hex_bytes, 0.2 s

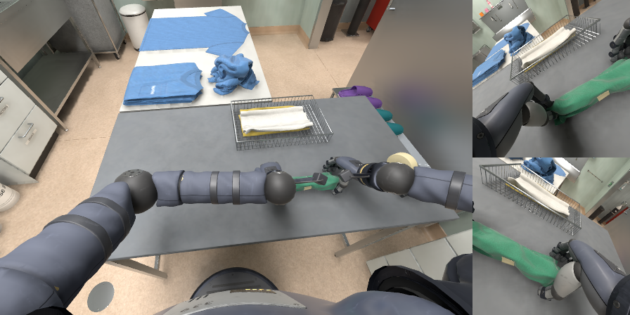R 317 586 329, -14 99 0, -4 0 100, 70, tips 15 4 124, 21 89 126, 4 90 125, -12 89 121, -28 90 109. L 124 583 308, 14 99 1, 10 0 -100, 0, tips 14 -41 125, 23 -53 126, 4 -52 126, -13 -47 122, -28 -49 109. Base. Head -6 54. Camera 1442, 0 81 58, 100 0 0

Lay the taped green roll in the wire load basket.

8008008008008008005FF8008208008007E58008007E67FA8007E68008017DC808800800800800800800FFE800800800800800800800800800800800800800800800800800800800800
